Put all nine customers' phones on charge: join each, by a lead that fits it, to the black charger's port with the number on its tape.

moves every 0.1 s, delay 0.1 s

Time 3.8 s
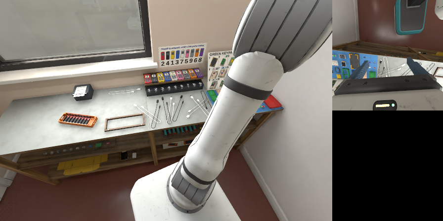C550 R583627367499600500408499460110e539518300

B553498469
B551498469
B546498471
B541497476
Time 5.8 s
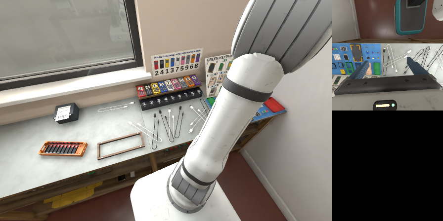C550 R583623367499600500408499460110e537517300

Re495515493
Re495516493
R500499500e495517493
Re495518493
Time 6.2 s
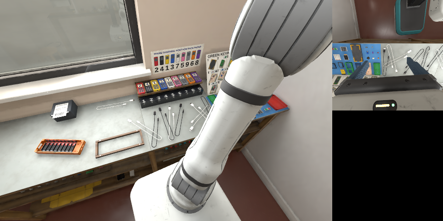C550 R584615367500600500408500460110e535515298

R500499499e495519493
Re495520493
Re496520494
Re496520495
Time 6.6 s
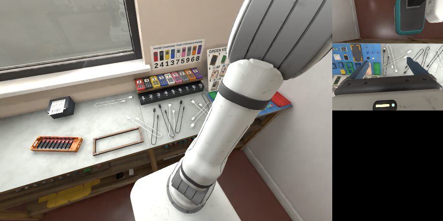C550 R584607366499600500408500460110e533514295

Re496520495
Re497521495
Re497521496
R500500500e497521496
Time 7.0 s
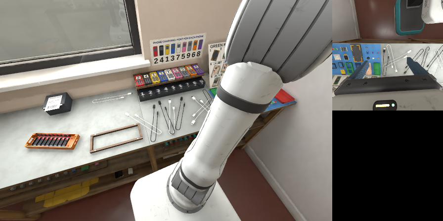C550 R584598367499600500408500460110e531514293

Re497521496
Re497521497
R500500500e498521497
Re498521498
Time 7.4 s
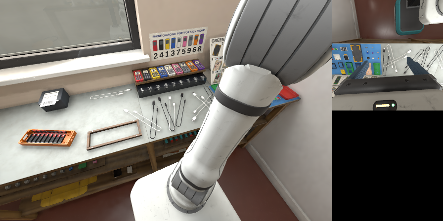C550 R584589366499600500408500460110e530514291

Re499521498
Re499521499
R500501500e499520499
Re499517499
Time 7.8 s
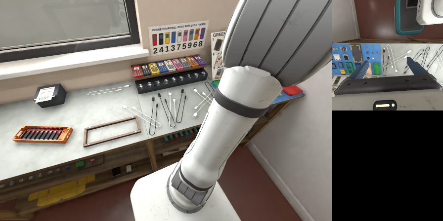C550 R584580367499600500408500460110e530513290

Re500513499
Re500510500
hold
R500501500e500506500
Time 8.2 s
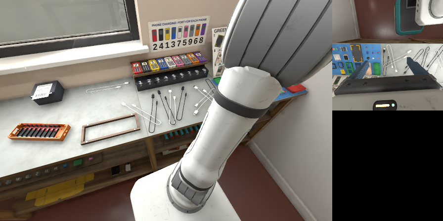C550 R584575367499600500408499460110e529514290

hold
hold
hold
hold
R491508510502499501489
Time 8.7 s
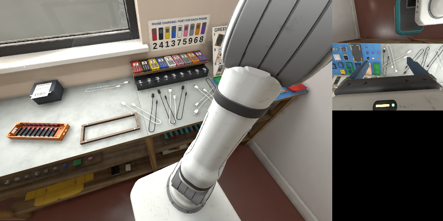C550 R584574367499600500409499460110e529514290

R483517522503498501473
R475525533505497502500
R471529538506496503466
R468530540507496503500
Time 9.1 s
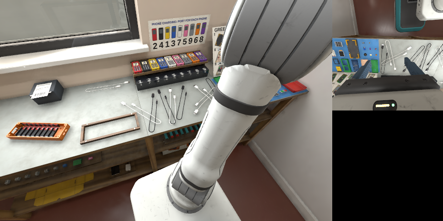C550 R578580374498600504409500457091e530515292

R468531541507496503467
R468531541507495504500
R468530541507495504469
R468530540507496504500
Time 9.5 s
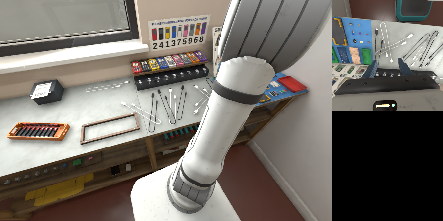C550 R564592390493599512412500452055e530516299

R469529538507496503479
R475524532506497503500
R482517524504497502500
R491509513
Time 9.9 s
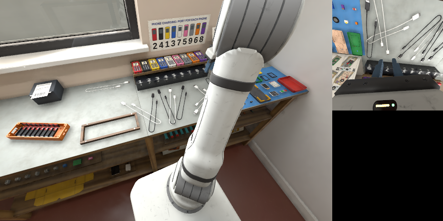C550 R552604405488597520415500447025e531519309

hold
R499500500501500501500
hold
hold
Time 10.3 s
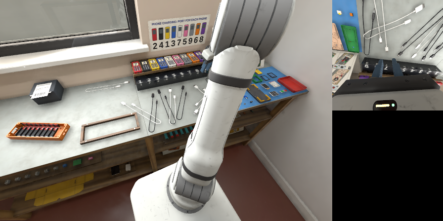C550 R550606409486597521416500446025e531520311

hold
R498509505
R496519511500501500500
R494531516
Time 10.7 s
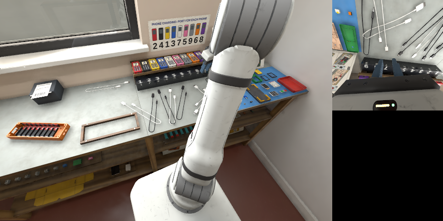C550 R549609410486597522416500446025e531520312

R494538515
R495541511
R496539507
R498531503
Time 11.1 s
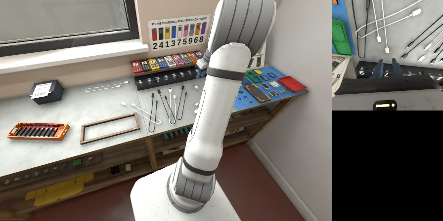C550 R547624415486597521415500447025e532524321

R500523502
R500512500
hold
hold
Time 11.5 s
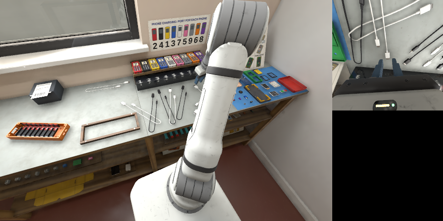C550 R546632416486597522415500447025e533527325

hold
hold
R501510500
R501519500
R501523500
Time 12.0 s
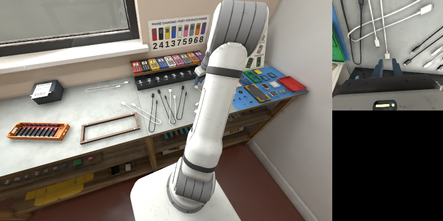C550 R547635416486597522415500447025e534527326

R500518500
R500514499
R500509500
R500505500
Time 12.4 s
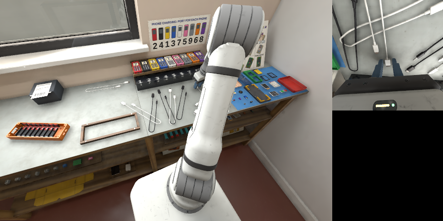C550 R547642415486597522415500447025e535529330

hold
hold
R500499500501500500475
hold
R500500500500500500500
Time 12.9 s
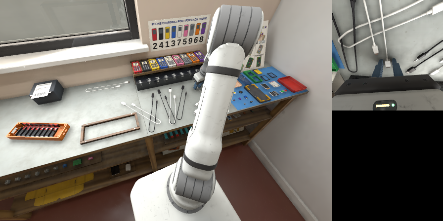C550 R547642416486597522415500447025e535530330

R500500500
hold
hold
R501488500
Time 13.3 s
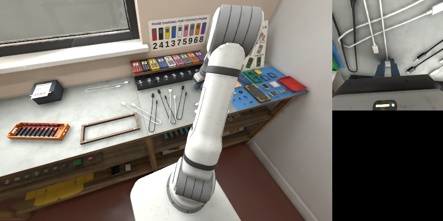C550 R547642416486597522415500447015e535530330

R503475501500501500500
R514468507500505500500
R526472514500509500500
R538484521500513500500
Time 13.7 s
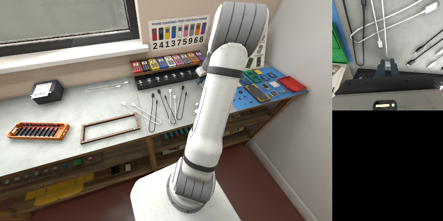C550 R550633418487597523413500451015e535528327

R541495523500514500500
R534505527500513500500
R522510528500509500500
R508512525501505499500
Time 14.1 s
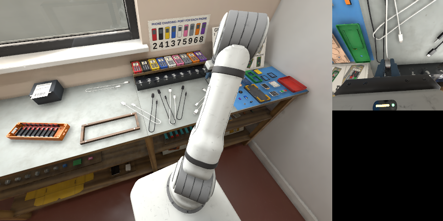C550 R565632428491597524406499467015e540533333

R500511519
R497506510
R499502504
hold
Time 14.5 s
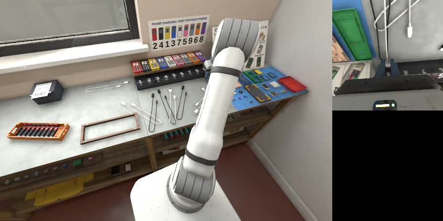C550 R565635434492597525405500470015e542538339

hold
hold
R499502503
R499503506
R498503509
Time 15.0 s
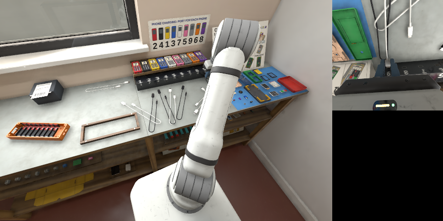C550 R565635435492596525405500470015e542538340

R498501509
R497501508
R497500508
R497500510
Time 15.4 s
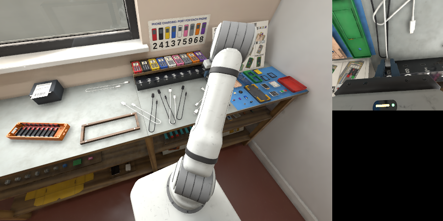C550 R565636438492597525405500470015e542541342

R497500511
R497500510
hold
hold
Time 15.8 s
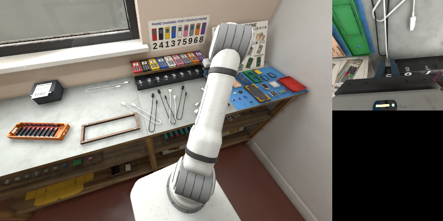C550 R564636440492597523405500469015e542542345

R499500502
R501500499
R501500498
hold
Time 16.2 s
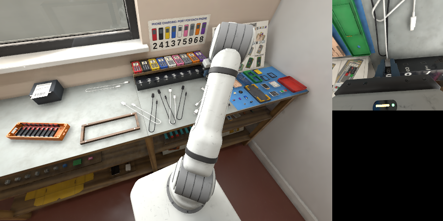C550 R564636439492596525405500470015e542541343

hold
R501500498499500500514
R501500498499500500510
hold
hold
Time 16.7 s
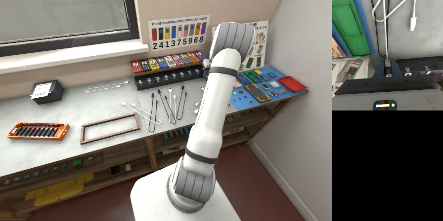C550 R564637439492596525405500470024e542541343

R499493498500501500500
R497480494
R487475488500505500500
R471481480500511500500
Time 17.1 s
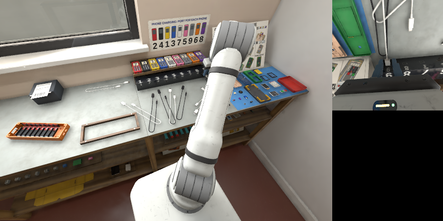C550 R564633438492597525404500470025e541540341

R458490475500515500500
R454494472500516500500
R454495472500516500500
R454496473500517500500
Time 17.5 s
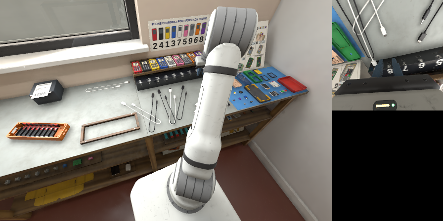C550 R549628429497596526401500488025e532530331

R454498473500517501500
R456503474499516501500
R466510480499512501500
R480518489500507500500
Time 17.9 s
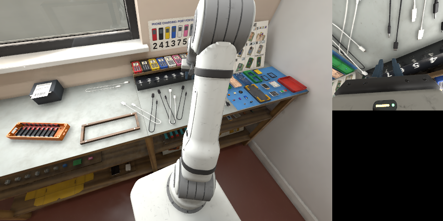C550 R531627417503596526401500512025e523523321

R493518496
R498510499
hold
hold
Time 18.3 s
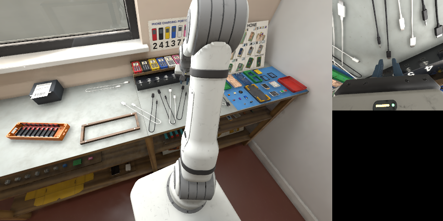C550 R525633414505596526402500518025e521523321

hold
hold
R499509500499501500500
R497518500499502500500
R497522501500502500500
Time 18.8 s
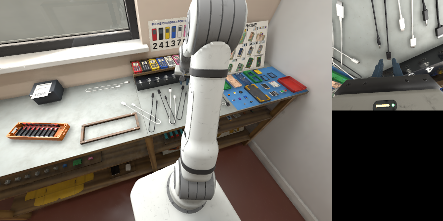C550 R525635414505597525402500519025e521524322

R498518500
R500513500
R500509500
R500505500
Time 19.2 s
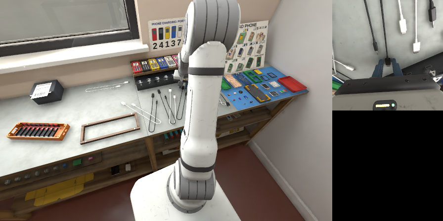C550 R525642414506597526402500520025e520526326

hold
hold
R500501500500500500475
hold
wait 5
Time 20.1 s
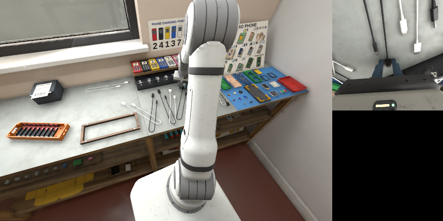C550 R524643415505596526402500520023e520526327

hold
hold
hold
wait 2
R501486499
